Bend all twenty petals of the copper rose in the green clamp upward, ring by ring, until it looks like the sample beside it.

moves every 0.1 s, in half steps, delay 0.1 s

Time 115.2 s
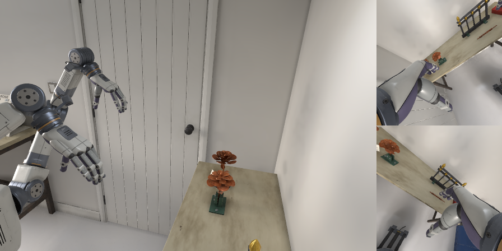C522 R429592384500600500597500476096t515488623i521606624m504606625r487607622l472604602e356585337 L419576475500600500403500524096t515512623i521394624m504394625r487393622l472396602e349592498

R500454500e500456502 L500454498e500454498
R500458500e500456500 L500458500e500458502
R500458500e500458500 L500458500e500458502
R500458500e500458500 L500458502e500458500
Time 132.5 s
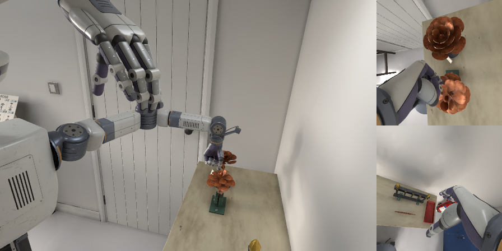C522 R475524335500600500586500449096t515488623i521606624m504606625r487607622l472604602e392517311 L540650480518584449528446421000t521456580i517450625m506456574r490460566l478461560e455590489

L499472476498468498500i500502499
L499482480500472498500i500503499
L500490484500474500500i501505499
L500496488498478500500i501506498
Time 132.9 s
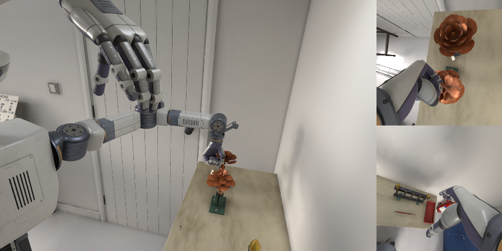C522 R475524335500600500586500449096t515488623i521606624m504606625r487607622l472604602e392517311 L540645476531583454546444431000t521456580i516446626m506456574r490460566l478461560e455590490

L497498496498482500500
L482504518498486498500i501506498
L466512535500486498500i501507498
L450520519502488502500i501507498
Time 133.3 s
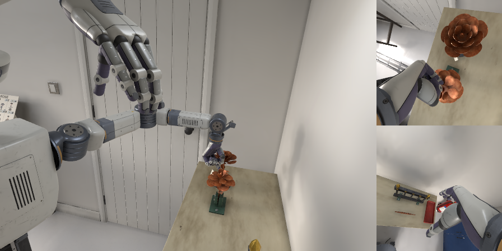C522 R476524335500600500586500449096t515488623i521606624m504606625r487607622l472604602e392517311 L539646477538582458555443439000t521456580i517450625m506456574r490460566l478461560e453589491

L446524485503490504500i500502500
L461520461500492502500i500498501
L482514456498494500500i500498501
L500512468498494500500
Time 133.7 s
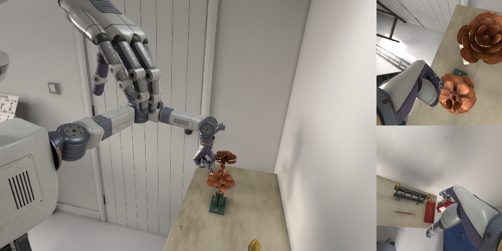C522 R475524335500600500586500449096t515488623i521606624m504606625r487607622l472604602e392517311 L530650476541583462560444443000t521456580i518456623m506456574r490460566l478461560e446585495

L512504484i500499500
L517486494500498500500
L518470496
L521466493500498498500
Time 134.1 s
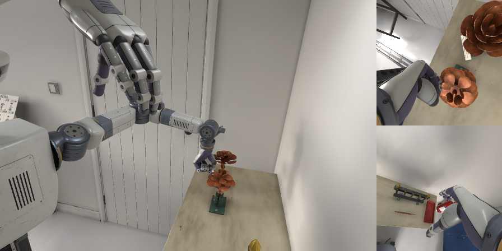C522 R476524335500600500586500449096t515488623i521606624m504606625r487607622l472604602e392517311 L531650472541583463562445445000t521456580i517452625m506456574r490460566l478461560e448586494

L521474493i499500500
L520484495
L516492496498500498500i499499500
Li500502499
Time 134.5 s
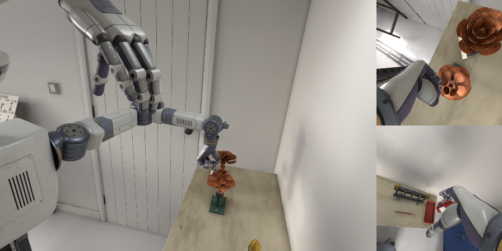C522 R475524335500600500586500449096t515488623i521606624m504606625r487607622l472604602e392517311 L534645470542583463563444446000t521456580i517450625m506456574r490460566l478461560e450588492

L498498498i500503499
L466494490502502502500
L438486486505502505500
L446488489505502505500
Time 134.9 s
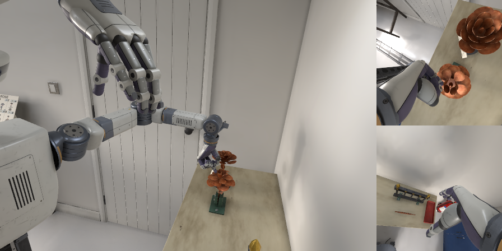C522 R476524335500600500586500449096t515488623i521606624m504606625r487607622l472604602e392517311 L533644470542583463562444446000t521456580i517453624m506456574r490460566l478461560e449587493

hold
hold
hold
hold
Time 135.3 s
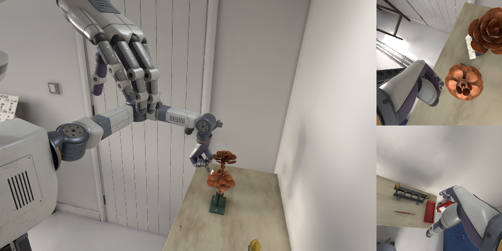C522 R475524335500600500586500449096t515488623i521606624m504606625r487607622l472604602e392517311 L525643468540584464563446444000t521456580i517453624m506456574r490460566l478461560e445584495

L500500500
L497510494
L496532486498502498500
L500548482497502496500
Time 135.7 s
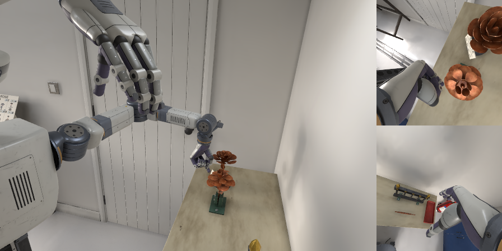C522 R475524335500600500586500449096t515488623i521606624m504606625r487607622l472604602e392517311 L526644468540584464563446444000t521456580i517453624m506456574r490460566l478461560e445584495

L508554483
L513544490498498498500
L516524500498496498500
L517496504500494500500
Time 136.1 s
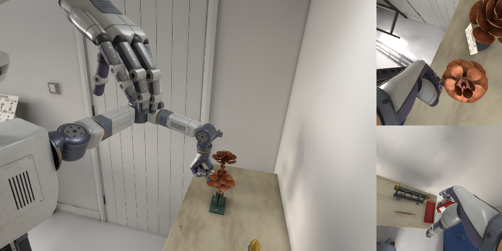C522 R476524335500600500586500449096t515488623i521606624m504606625r487607622l472604602e392517311 L527654465541583463562444445000t521456580i517453624m506456574r490460566l478461560e447586494

L514470498502494500500
L514458498500494500500
L518460502i500501500
L517472504500498498500
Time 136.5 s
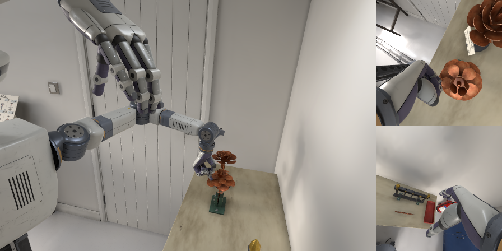C522 R475524335500600500586500449096t515488623i521606624m504606625r487607622l472604602e392517311 L530650465543583465564444447000t521456580i517451625m506456574r490460566l478461560e449587493

L511484505i500502499
L503490506
L499492504500502500500
L485500510500504500500i501505499
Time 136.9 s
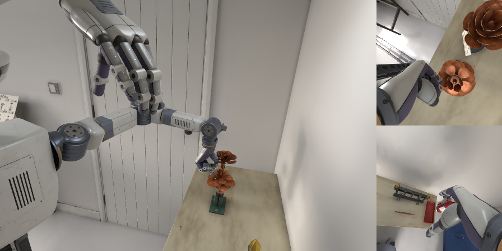C522 R476524335500600500586500449096t515488623i521606624m504606625r487607622l472604602e392517311 L532646466544583465564444448000t521456580i517449625m506456574r490460566l478461560e450587493

L464512521500504502500
L463526539502504502500
L484536559500504500500i500499500
L510536561
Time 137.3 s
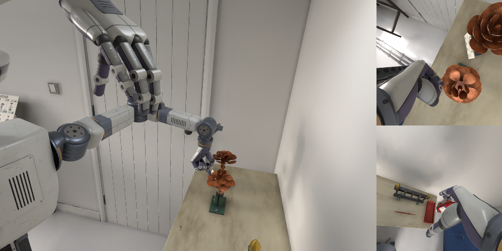C522 R476524335500600500586500449096t515488623i521606624m504606625r487607622l472604602e392517311 L527648470542583464563444446000t521456580i518454624m506456574r490460566l478461560e445584496

L531526550498502500500
L536516526
L525508503
L515494488
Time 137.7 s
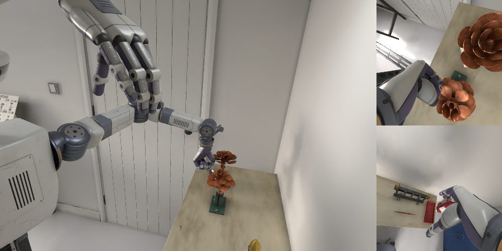C522 R476524335500600500586500449096t515488623i521606624m504606625r487607622l472604602e392517311 L531654480542583462562444446000t521456580i517452624m506456574r490460566l478461560e447585495

L510472487i499497501
L510462487i499497501
L510464487500502498500i500504499
L509472489502504500500i501507498
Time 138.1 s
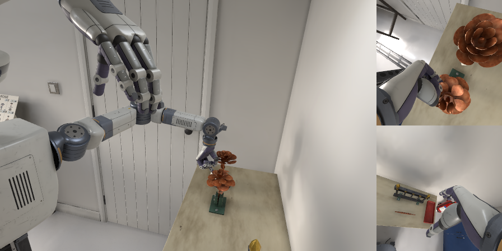C522 R475524335500600500586500449096t515488623i521606624m504606625r487607622l472604602e392517311 L534650478542583462562444445000t521456580i516446626m506456574r490460566l478461560e449587493

L505482493500508500500i501508498
L502488498500510500500i501509497
L500490502502512502500
L502498516504516503500i501507498
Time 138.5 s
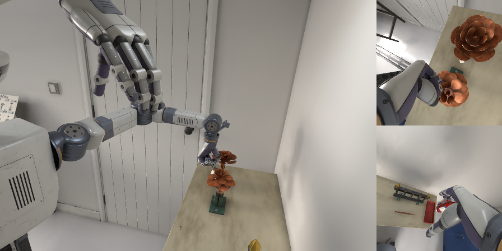C522 R476524335500600500586500449096t515488623i521606624m504606625r487607622l472604602e392517311 L535646477540583461559444442000t521456580i516448626m506456574r490460566l478461560e450587493

L507512537507518507500i501506498
L524528545509520509500i501506498
L553542535509520507500i500499500
L566540511506522503500i499497501e566536451
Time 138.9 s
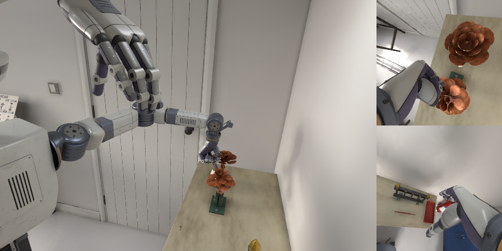C522 R475524335500600500586500449096t515488623i521606624m504606625r487607622l472604602e392517311 L537648483531586460553449432000t521456580i518456623m506456574r490460566l478461560e453589491

L563528490508526503500i500498501e564526447
L542514478506530501500
L513508478500534498500i500498501
L496492486496536497500
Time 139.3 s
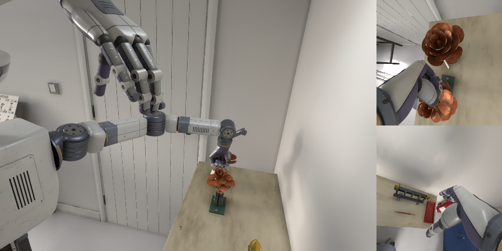C522 R476524335500600500586500449096t515488623i521606624m504606625r487607622l472604602e392517311 L548654483521589459541454421000t521456580i518454624m506456574r490460566l478461560e465595481

L496470488494536497500
L500460486494538499500i499500500
L496462482494538499500
L494470485496538499500
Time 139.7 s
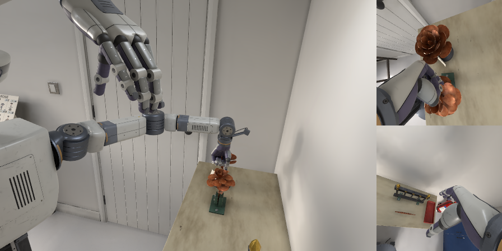C522 R476524336500600500586500449096t515488623i521606624m504606625r487607622l472604602e392517311 L548650480510587451518450415000t521456580i517450625m506456574r490460566l478461560e464594482

L497480490496538499500i500503499
L500488500496538501500
L503492504498538500500i501505498
L517500504502538500500
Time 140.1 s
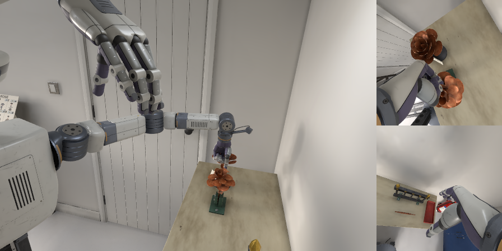C522 R475524335500600500586500449096t515488623i521606624m504606625r487607622l472604602e392517311 L546645478496585447494447415000t521456580i517449625m506456574r490460566l478461560e463593483

L543512504510536497500i501505498
L555526489510534497500i500503499
L551540461504534499500
L535540443496536503500i500500501
